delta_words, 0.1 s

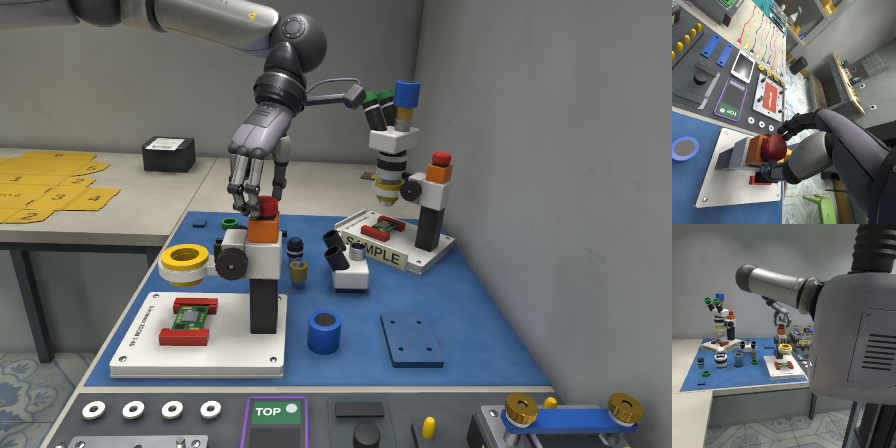R -75 204 502, 0 100 1, -43 1 -90, 44, tips 13 11 104, 20 68 105, 6 68 105, -8 34 55. Base. Camera 413, 3 42 91, 100 -7 0

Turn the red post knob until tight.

R left 1 up 1 ccw 22 close 1t500499500i500500500m500501500r500500500 B500500500
